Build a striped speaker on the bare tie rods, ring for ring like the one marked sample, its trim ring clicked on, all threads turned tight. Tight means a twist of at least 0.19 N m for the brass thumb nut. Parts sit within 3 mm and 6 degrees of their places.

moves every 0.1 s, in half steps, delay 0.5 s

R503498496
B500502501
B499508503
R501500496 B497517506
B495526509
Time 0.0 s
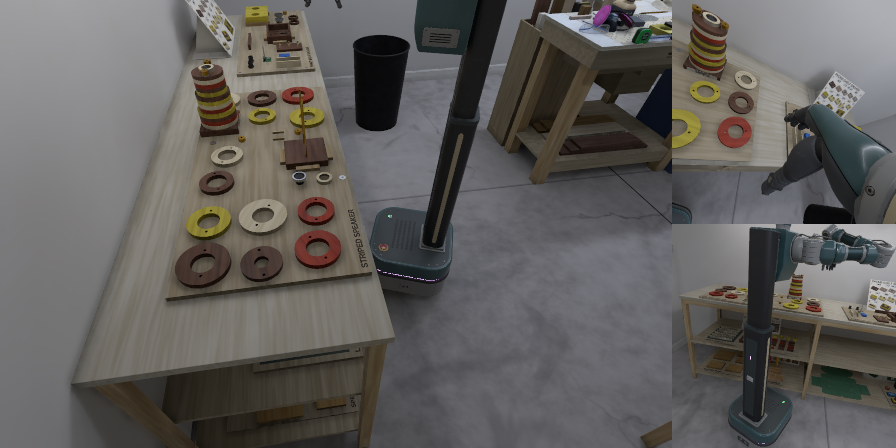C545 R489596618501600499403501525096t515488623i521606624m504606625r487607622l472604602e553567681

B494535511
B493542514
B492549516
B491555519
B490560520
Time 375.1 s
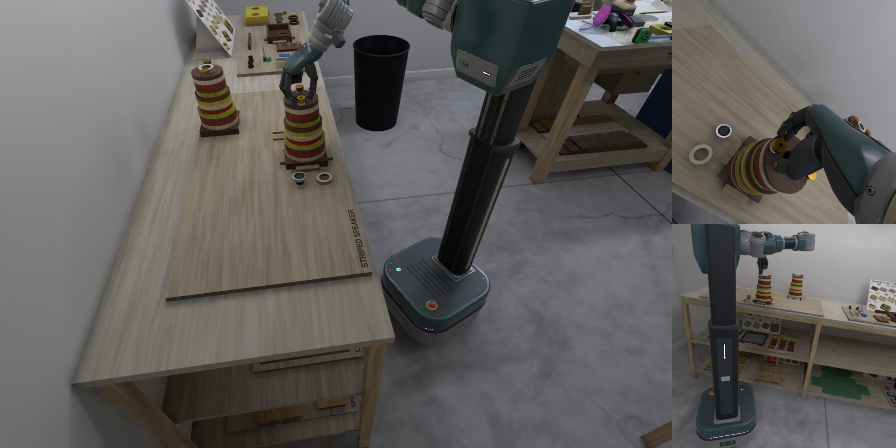C545 R475621496501600501406501466033t515523624i523571625m506571625r490540566l479539559e511561582

R500498498498416498500
R502498498498414500500
R504500499500406500500e461500462
R503500496500394498500
R503500496500386498500
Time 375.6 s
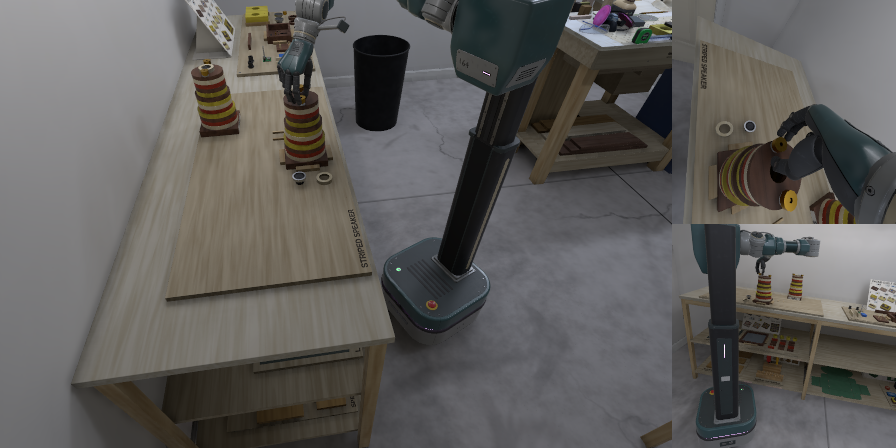C545 R475621496499600501458500409033t515523624i523571625m506571625r490540566l479539559e519568591

R503498494500384500500
R505498497502384500500e443484409
R505498497502384500500t500501500i500499500m500499500
R502498498502384500500t500505500i500495500m500495500
R504500499504384499500e464492412
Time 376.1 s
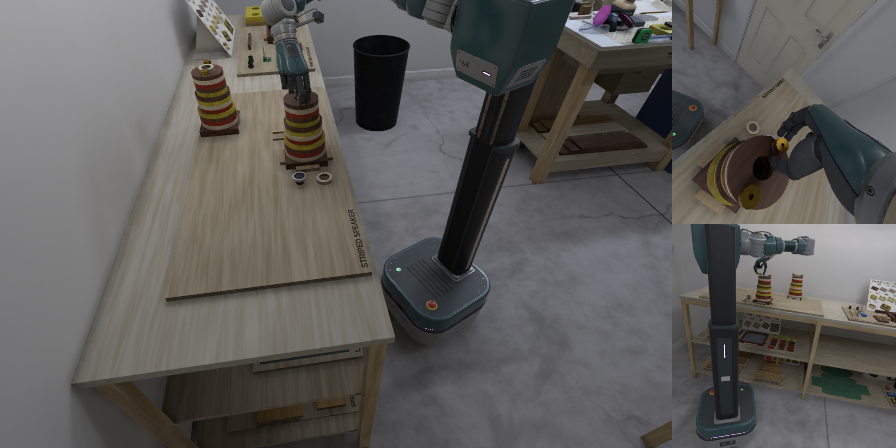C545 R475621496500600500541500409033t515523624i523571625m506571625r490540566l479539559e510567583

R502500500504396501500t500505500i500495500m500495500
R502500500504418501500t500504500i500495500m500495500
R504500501504448501500t501504499i500497499m500497499
R502500500502476502500t502515496i499492498m500493497r500500498l500500498
Rt502524491i498488496m499490495r500500497
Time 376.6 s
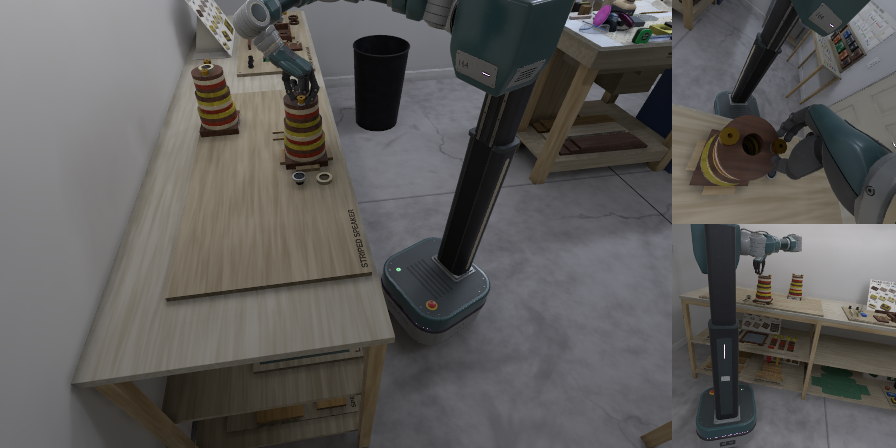C545 R475621495500600498600500490028t515525624i523568626m506568626r490540566l479539559e496564560

R502500500i498488496l501500497
R502500500502518500500t502524491i498487495m499488495r500500497e502494502
R504500501500542500500t503522492i498487496m500489496r500500497l501501498
R504500501500570500500t503521492l501500498
R504500501500596502500t503521493i498488497m500491497r499500497l500500498e520508559
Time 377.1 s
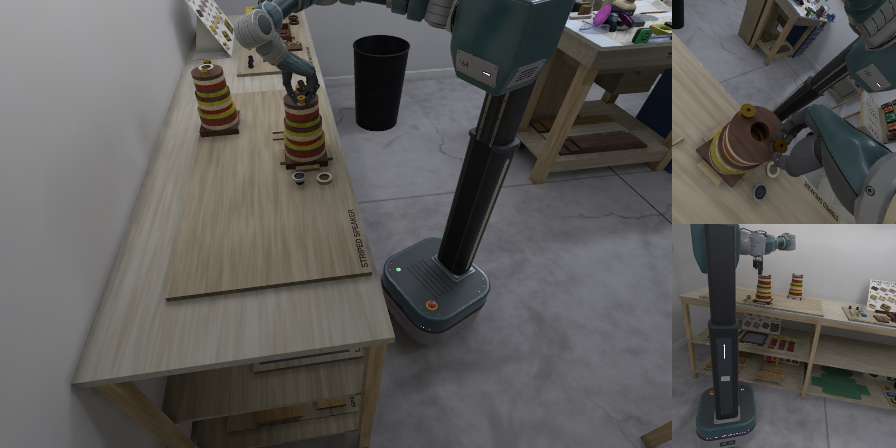C545 R475621495500600499591500541018t515531624i524564625m506563625r491540565l478539559e493563549

R504500503500612502500t502519494i499489497l500500498
R504500503498616502500t502517495i499490497m500492497r500501497l500500498
R504500503498616500500t502514495i499492497m501493497l500501498e549514594
R504500503498616500500t503512497i498493498m501495498r500501498l500501498
R504500503500614502500t503510497i499495498m500496498r499501498
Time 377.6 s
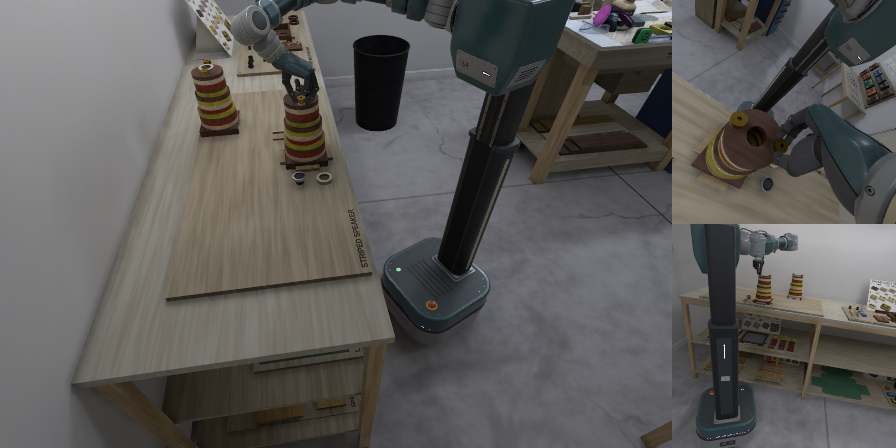C545 R475621495500600500600500506016t515531624i523563625m506562625r491540561l479540555e494563553

R504500503500612502500t503511497i499494498m500495498l500501499
R504500503498606502500t503512497i499493498m500493498r500501499l500501499
R504498503498596502500t503515495i498491497m500492497r500502499
R504498501500588502500t503517495i498489497m499490497
R504500501500586502500t502515495
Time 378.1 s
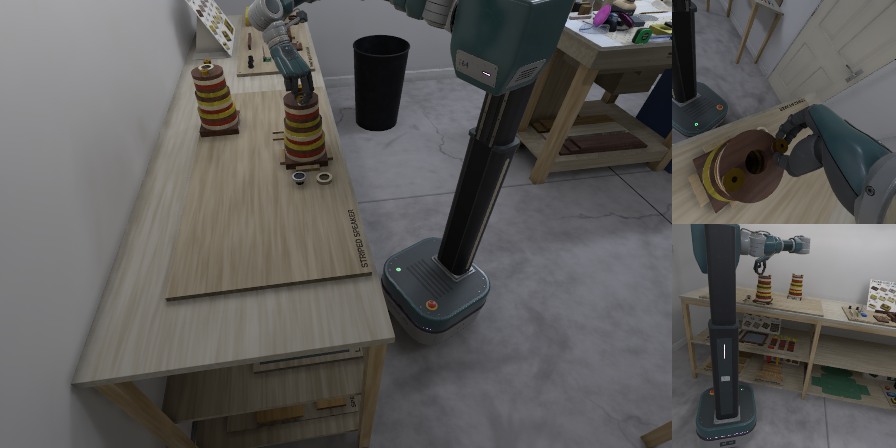C545 R475621495500600500555500416017t514531624i524563625m507563625r490541557l479541552e504566575

R504500501500584502500i498489497m500491497e518498513
R504500499500584502500t502514496i498490497m500492497
R504500499502586502500t502513496m500493497
R504500499502588502500t501512496i498491497m500494497
R504500499500594502500t501510497i498492498
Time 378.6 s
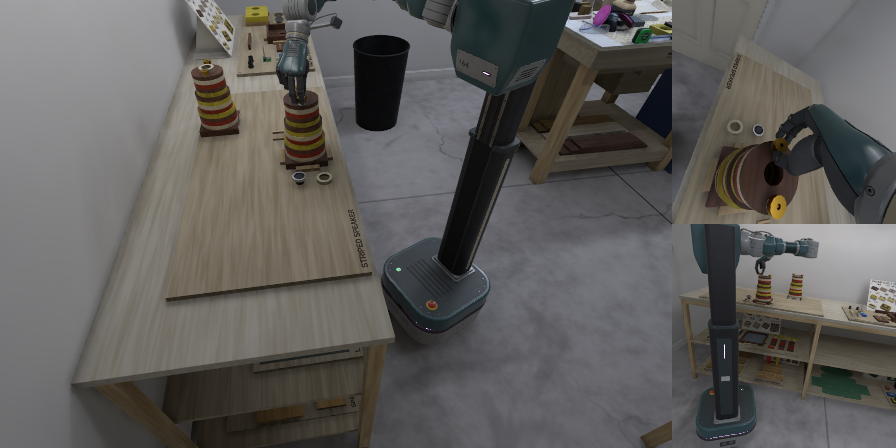C545 R475621496501600500470500405017t515532624i524564625m506563625r490543556l478542551e517570590

R505500497500604502500m500495498
R503500496500612502500t501513496i498491497m500494498
R503500494500616502500t501515496e430464397
R503500496500616500500
R503500496500616500500t502516495e452468390
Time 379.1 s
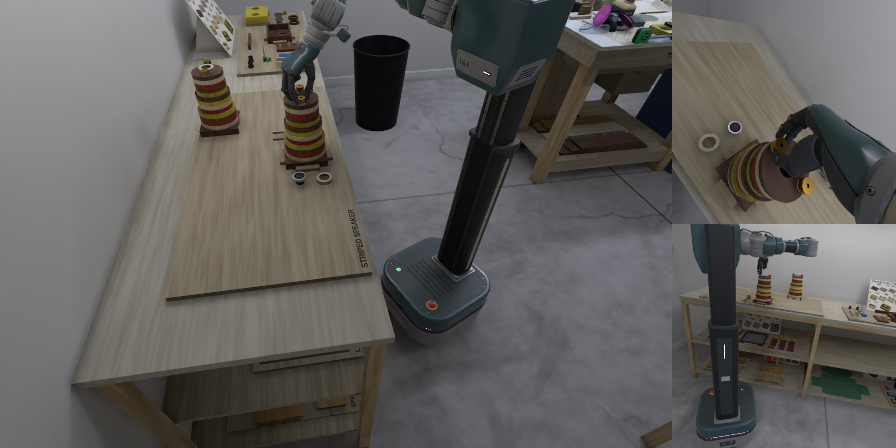C545 R475621496500600500411500454017t515531624i524564625m506562625r490543556l478542551e516568589

R503500496502606500500t503516495e468450404
R502500498502586500500t504515495i499493498e483450423
R502498498500560500500e495462455
R502500500500530500500
hold
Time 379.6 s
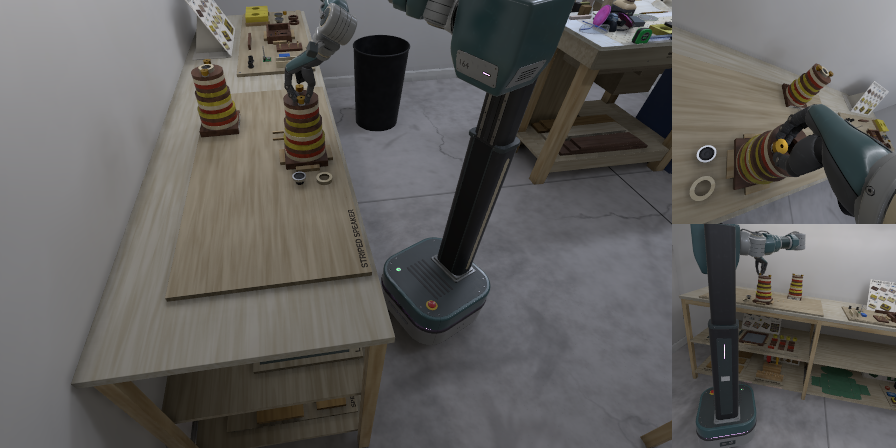C545 R475622495500600499414500551017t514530624i523563625m506562625r490543556l478542551e500561566

R502500498498502498500
hold
hold
hold
hold
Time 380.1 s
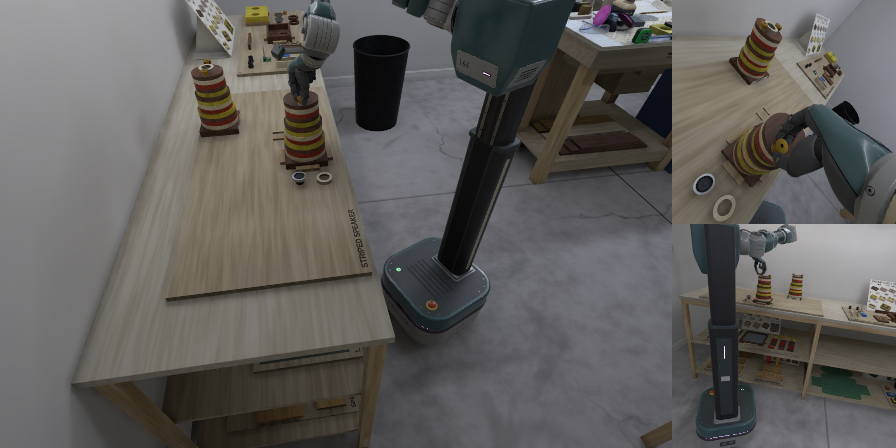C545 R475622495499600501454499589017t514530624i524563625m506563625r490543556l478542551e495552549

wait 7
Rt504516495i498492497m499493497
hold
hold
Rt503518494i499490497m500492497
Rt503519494
Rt501509498i499495499m500496499
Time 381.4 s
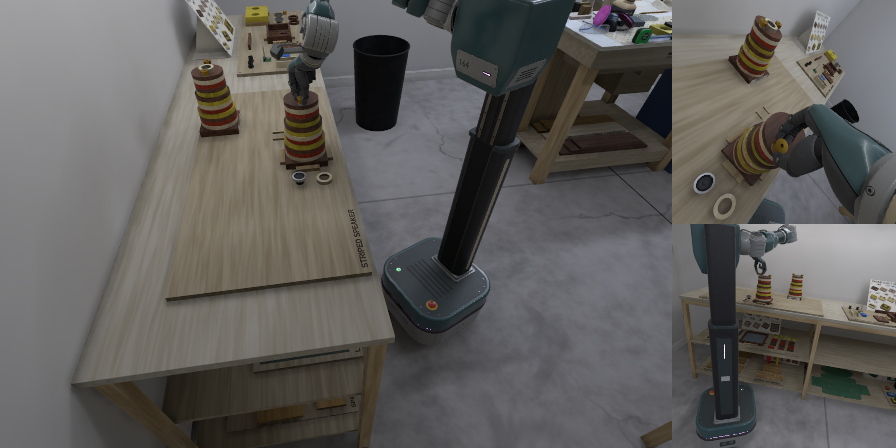C545 R475622495500600500454500589017t515531624i524563625m506563625r490543556l478542551e495552549

Rt500499500i499500500m499500500
Ri499501500m500501500
Rt500498500i500502500m500502500
Rt500498500i500502500m500502500
Rt500497500i500503500m500503500
Rt501496500i500503500m500504500
R504498501m500504500r500499501l500499501
Rt500498500i501502500m501503500r500499502
Rt500499500m501502500r500498506l501498505
Rr500499504l501499503
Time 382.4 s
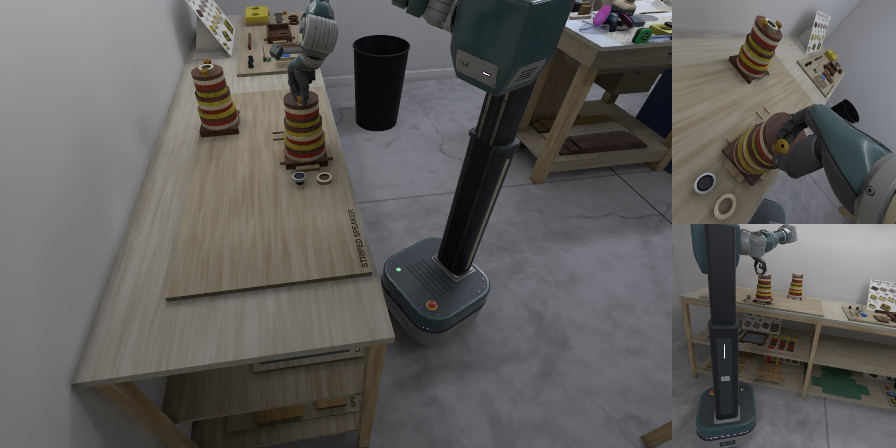C545 R475622494500600500454500589023t515528624i523566625m505565625r490543556l478542551e495552549

Rt500499500i500501500r500498504l501499506
R502498498500484500500r500499505
R502498500502458500500l500499504
R504498503502430500500l500500502e517498549
R506498503500404500500r500500502
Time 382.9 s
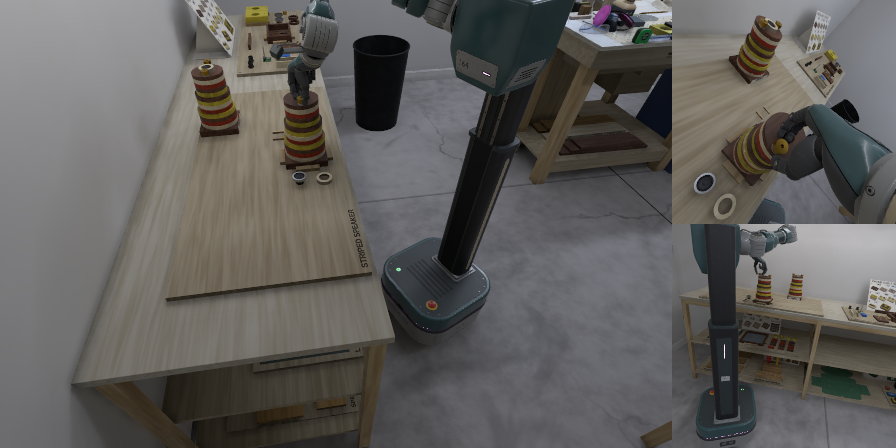C545 R475622495500600500454500589030t515524624i524569625m506570625r490541559l478540554e495552549

R506496501500390500500
R504498503500386500500e552532613
R502498502500388500500
R502498500500390500500
R502498500500396500500
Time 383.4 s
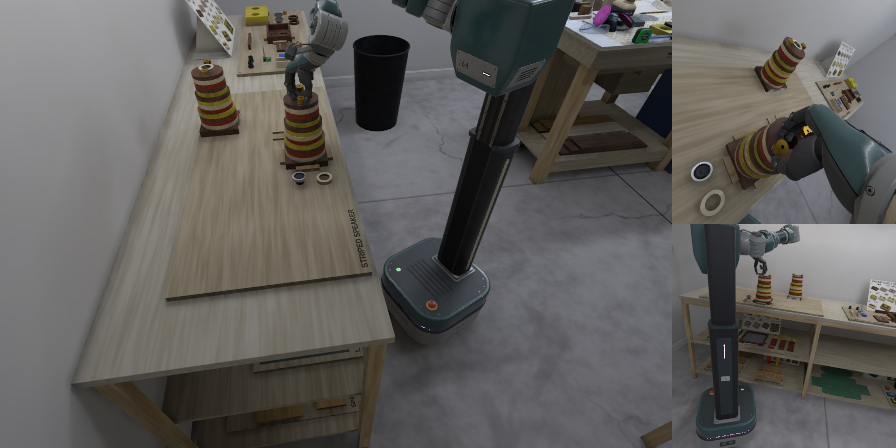C545 R475622495500600501425500566031t515524624i524570625m506570625r490540565l478539559e497551554

R502498500500404500500
R500496500500410500500
R502498498500412498500
R502498498498416498500
R500498498496418499500
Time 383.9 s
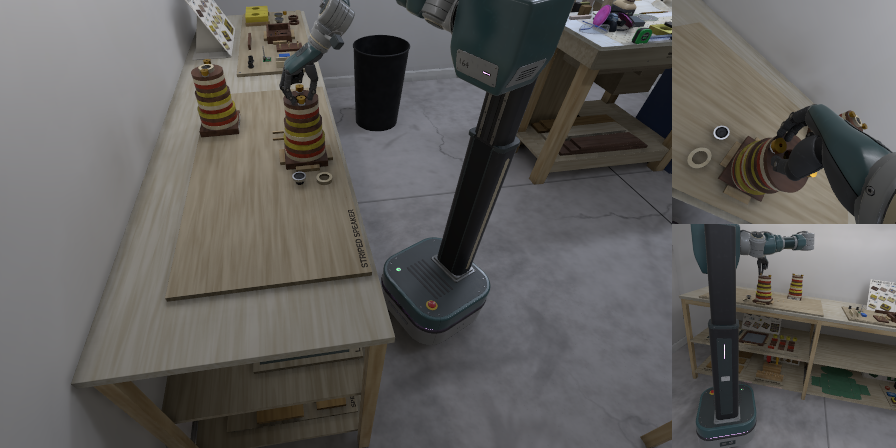C545 R475621496500600501404501472031t515524624i524570625m506570625r490540566l478539559e510560581

R500498500498416500500
R502498498500414498500
R502500498500410498500e464498466
R503500496500398500500
R505500497500388498500
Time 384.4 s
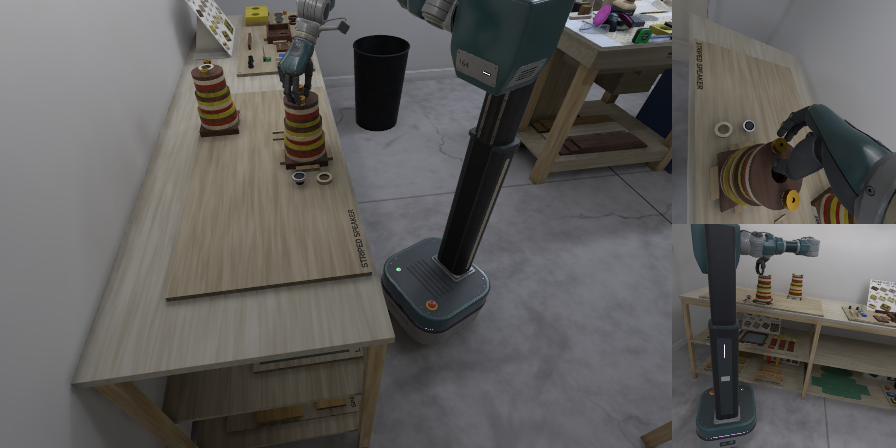C545 R475621496500600501454501411031t515524624i524570625m506570625r490540566l478539559e518568591

R503498496500384498500
R503498496500384498500e440490410
R505498497500384500500
R505498497502384500500t500503500i500496500m500496500e453486404
R504500499504384501500m500495500
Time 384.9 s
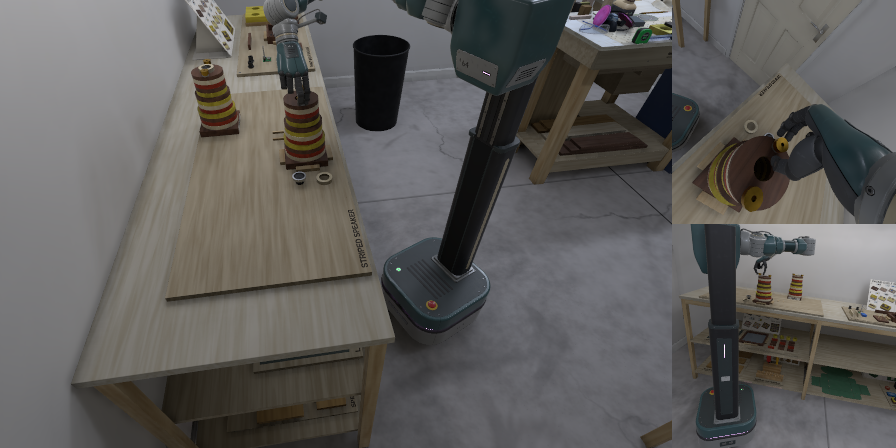C545 R475621496499600500535500406032t515524624i524570625m506570625r490540566l478539559e511567584

R502498500504392501500t500503500i500495500
R502500500502410500500t500503500i500495500m500495500e482492443
R502500500502438500500
R502500500504468503500t500503500i500499500
Rt500503501m501500500
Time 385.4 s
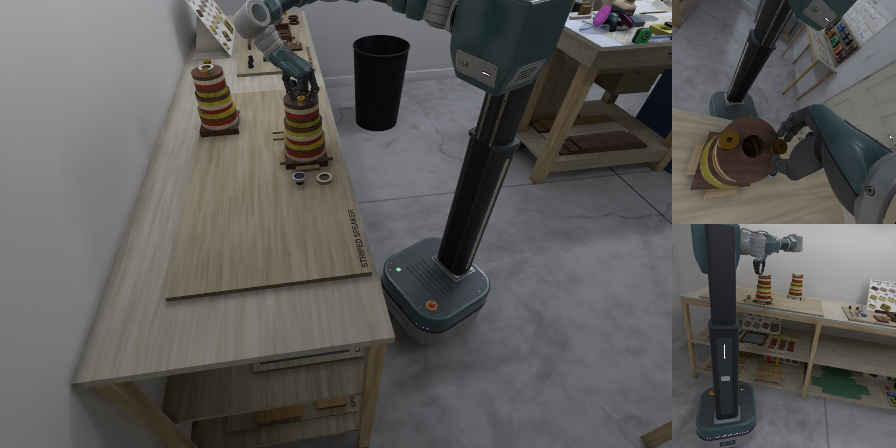C545 R475621495500600499599499484029t515525624i524568625m506568625r490540566l478539559e497564561

Rt500501501i500499500m500499500
R502500500500510500500t501509498i499493498m500494498r500500499l500500499
R502500500500534500500t502521492i498487496m499487495r500500497l500500497
R502500500500562502500t502523491i498486495m499487494l501500497
R502500502500590502500t502518494i498488497m499488496r500500497e518504555
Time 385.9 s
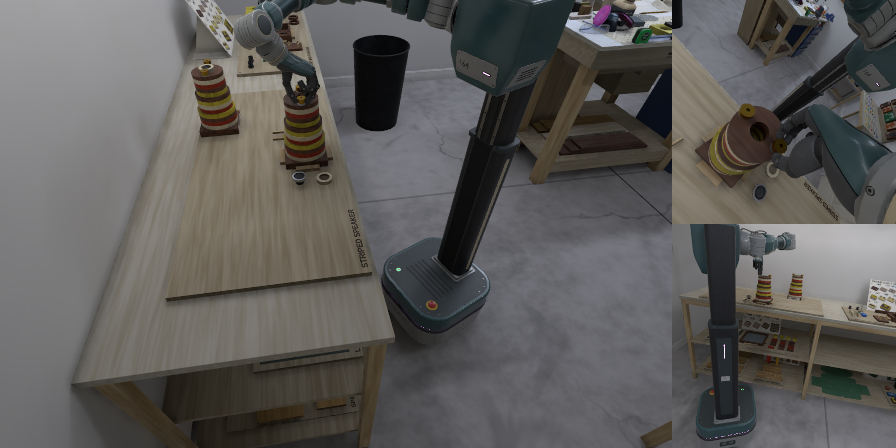C545 R475622494501600500591500541021t515528624i524565626m506563625r490540566l478539559e493563549

R504500503498608502500t502515495i498489497m500490496r500500497l501501498
R504498503498616502500l501501498
R504500503498616500500t502512496i499492497m500492497r500500497l500500498e545510592
R502500502500616500500t502511497i499493498m500493497r500500497l500500498
R503500505500616502500t502509498i499494499m500494498l500500498
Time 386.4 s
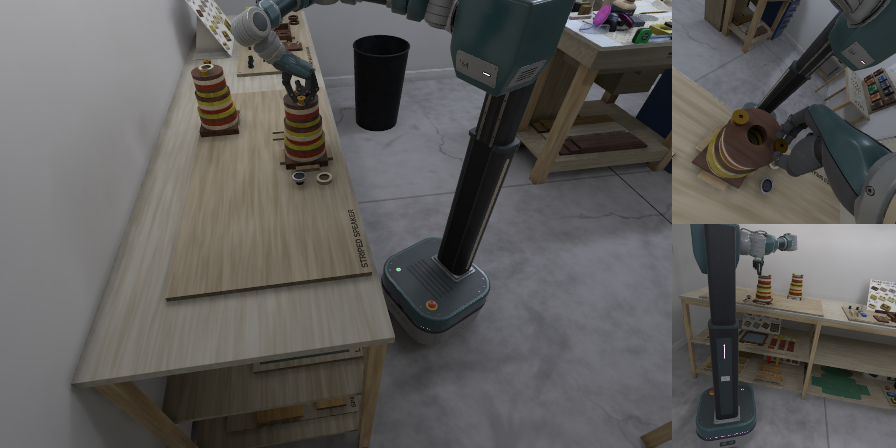C545 R475622495500600500599500511016t515531624i524563625m506562625r490540563l479539557e493564552

R503498505498616502500r500501497l500501498
R503498505498610502500l500501498
R504500503498600502500t502507498i499494498m500494498
R504500503498592502500t502505499i499495498m500495498r499502499l500501499
R504500501500588502500t501503499r499502500l500500501
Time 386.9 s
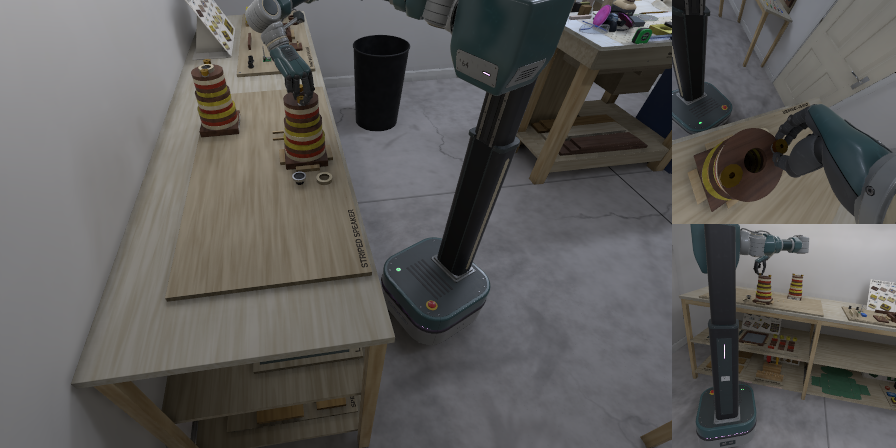C545 R475622495500600501561500421017t515530624i524563625m506562625r490540559l479540554e503565573

R506500501500584502500i499496499r500501502
R506500501500584502500t501506499i499494499m499494498r500500502
R506500501500586500500t501508498i499493498r500501500e493490491
R504500501500588502500t501509498m499493498l500500499
R504500499500592502500t501508498r500501498
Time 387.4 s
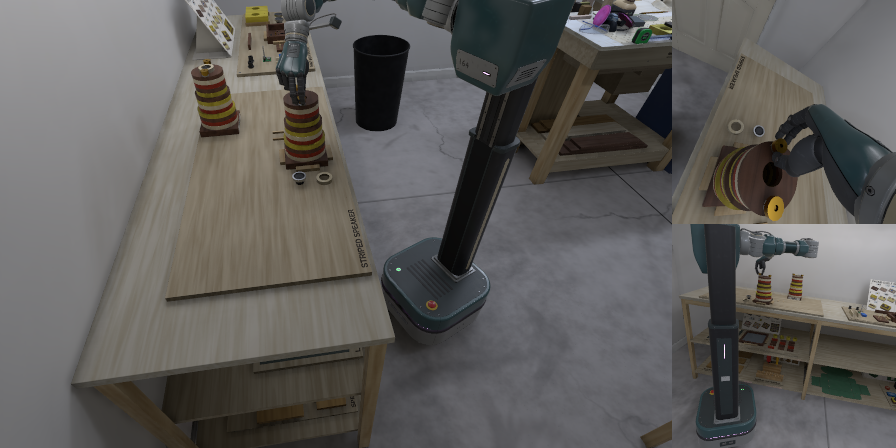C545 R475621495500600500474500403018t516530624i524564626m507563626r490541557l478541551e517570590

R507500497500602502500t501507498m500495498l500501499
R505500497500610500500t500506498i498494498
R505500495500614500500i498495499m500497499l501500500e428470396
R505500495502616500500t501506499r500500501
R505500495502616502500t502510498i499494499m500496499e446470389
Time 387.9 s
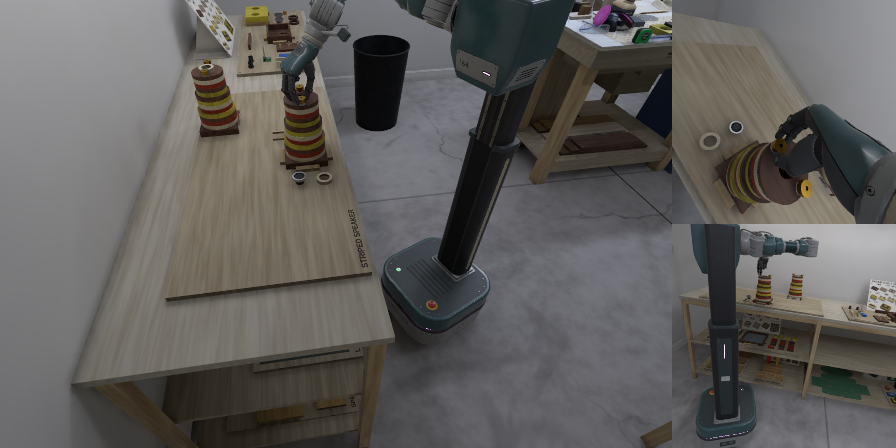C545 R475622496500600500414500449017t516530624i525563626m506561626r490543558l478541552e516569589

R505500497502610500500t503511498m500495498r499500500e464450400
R503498496502592500500t503510498r500500499e480446418
R502498498502570500500t503507498i499495498m500496498e490460444
R502498498500538500500t503505499i499496499
Rt503504499i499497499m501497499r500499501l500500501
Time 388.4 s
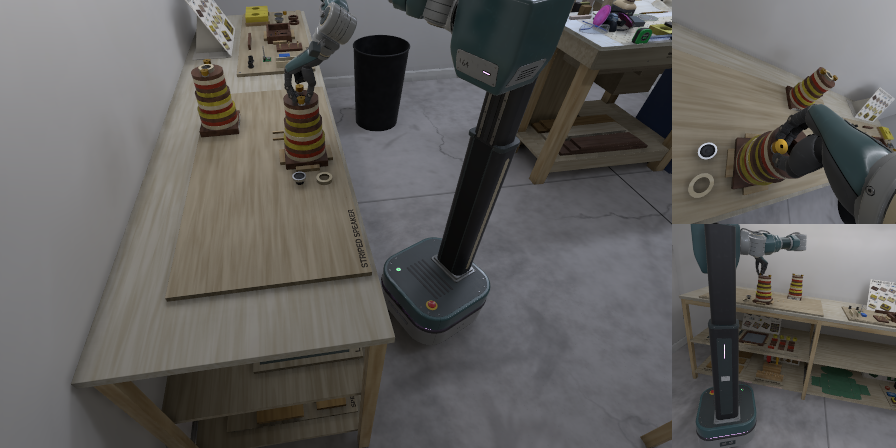C545 R475622495500600499411501546018t514529624i524563626m506561626r490543557l478541552e500562568

Rr500499502l500499502
Rr500499503
Rm500497499
Rl501500501
Rt503505499
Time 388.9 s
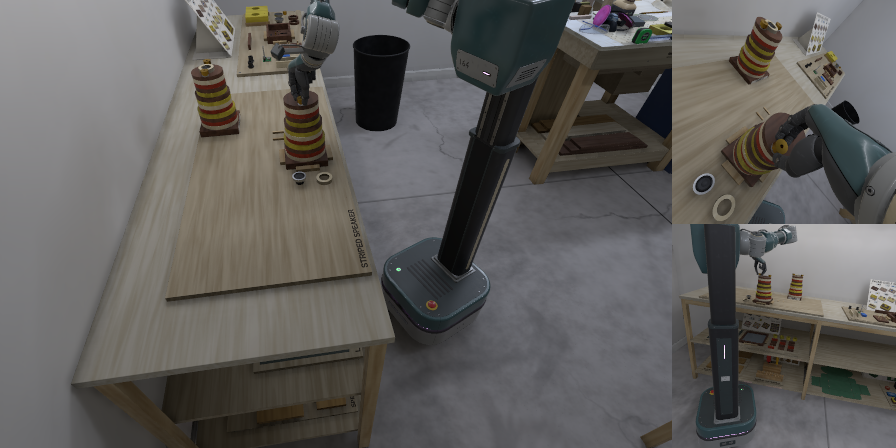C545 R475622495500600500454499589018t514529624i524563626m506561625r490543557l478541552e495552550

hold
hold
hold
Rt503506499
hold
hold
hold
hold
hold
hold
hold
Rt503505499
hold
Rl500500501
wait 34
Rt502503499i500498499m500498499
Rt500501500i500499500m500499500
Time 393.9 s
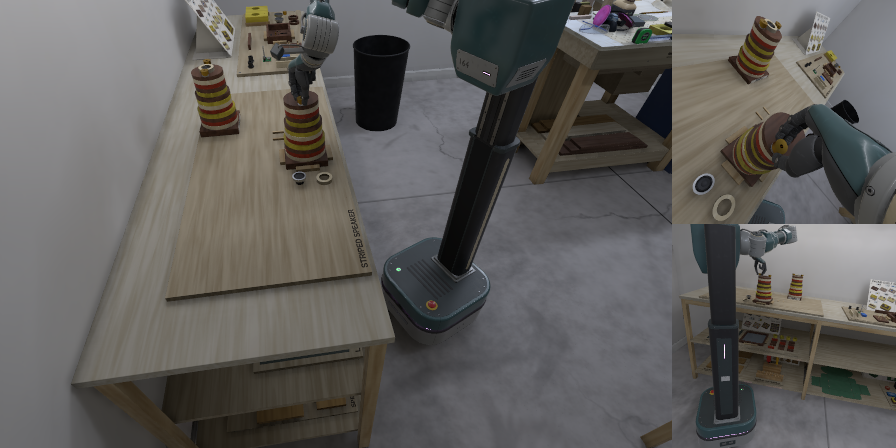C545 R475622495500600501454499589019t515528624i524563626m506562626r490542560l479540555e495552549

Rt500499500i500501500m500501500
Rt500498500i500502500m500502500
Rt501498500i500503500m500502500
Rt501497500i500503500m500503500
Rt500495500i500506500m500508499r500500502l500500501
Rt500497500r500498503l500500502
Rm500504500r500499504
Rr500499503l500500502
Rm500499500l500500502
Rr500500502
R502498498500492500500
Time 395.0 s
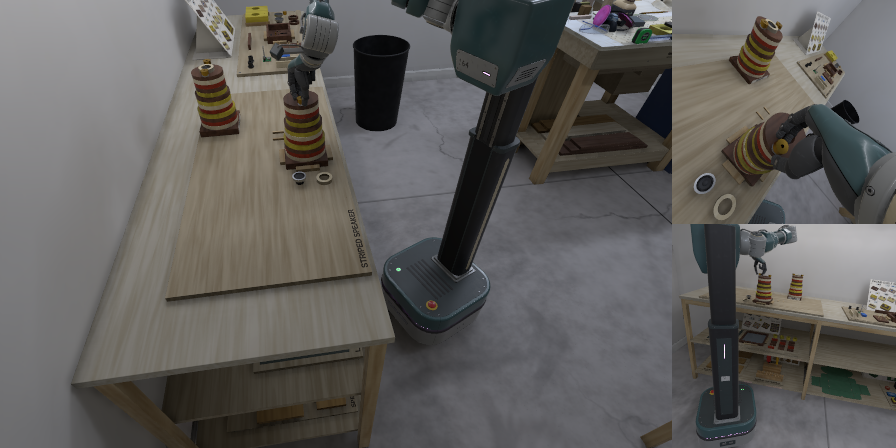C545 R475622495500600500454500589028t515524624i524567626m506567626r490542560l478540555e495552549

R502498500500468500500l500499501e508496517
R504498501500438500500i500499500
R506498501500410500500l501499501
R504498503502394500500e535514590
R504498503502386500500
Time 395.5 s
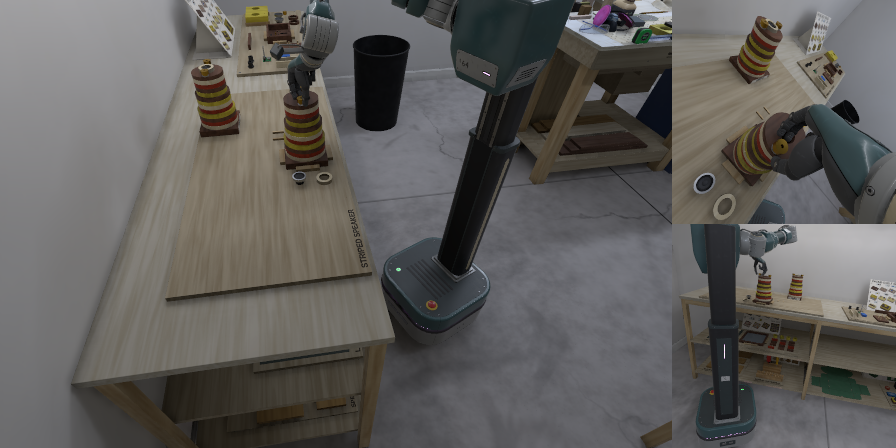C545 R475622495500600500454500589033t515523624i524571626m506570625r490540565l478540558e495552549

R504498501500386500500
R502498502500390500500e567548609
R502498502500396500500
R502498500500402500500
R502498498498408500500
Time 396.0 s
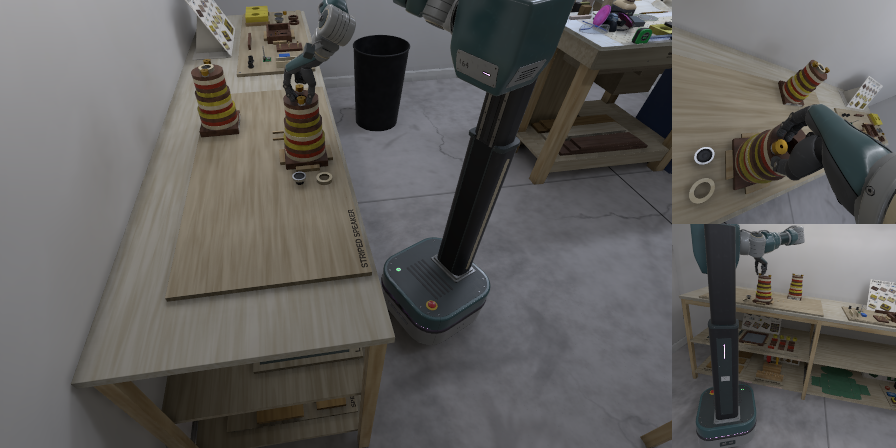C545 R475622495500600501407500537032t515523624i524570626m506570625r490540566l479539560e500553563

R500498500498412498500
R500498500500414498500
R500498498498416500500
R500498498498418500500
R502498498498416498500
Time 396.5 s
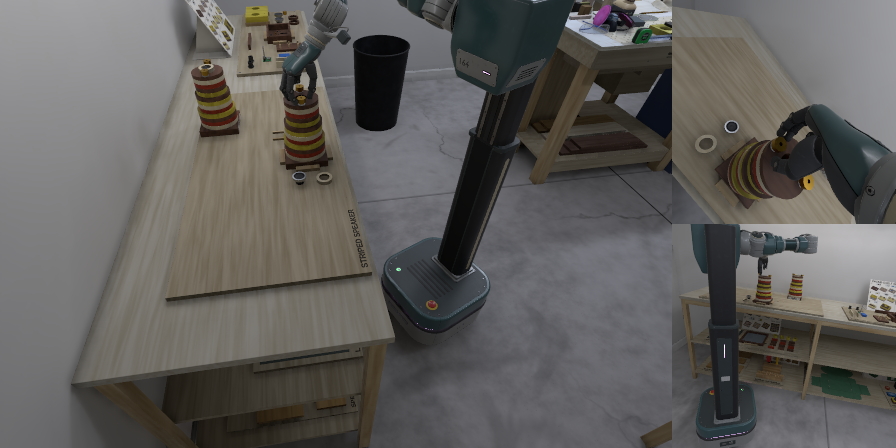C545 R475621496500600501416501445032t515523624i524570626m506570625r490540566l479539560e514564587

R502498498500412498500e468502471
R503498496500402500500
R505502497500390498500
R503498496500384498500
R503498496500384500500e440486412
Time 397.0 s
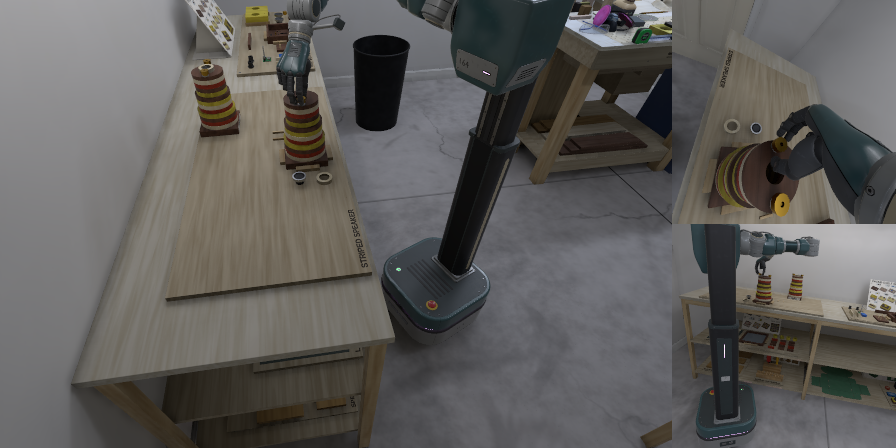C545 R475621496500600500478500403032t515523624i524570626m506570625r490540566l479539560e518567591

R503498496500384500500
R504498499502384500500t500503500i500496500m500497500
R504500499504384501500t500505500i500494500m500495500e459492409
R502498498504388501500i500494500m500495500
R502498498504404501500t500505500i500496500m500495500e478488432
